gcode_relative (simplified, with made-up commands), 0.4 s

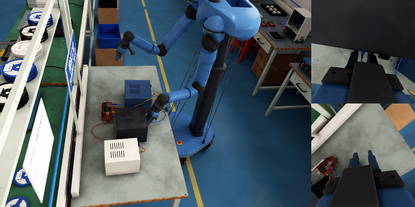R 638 -130 269, 34 -19 -92, -49 -87 0, 30. L 456 355 57, 39 1 -92, 2 -100 0, 30. Base. Camera 691 1509 1352, -17 -71 -69, -98 15 9

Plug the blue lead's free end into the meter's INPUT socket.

T2 G91 G1 X-4.5 Y0.1 Z8.7
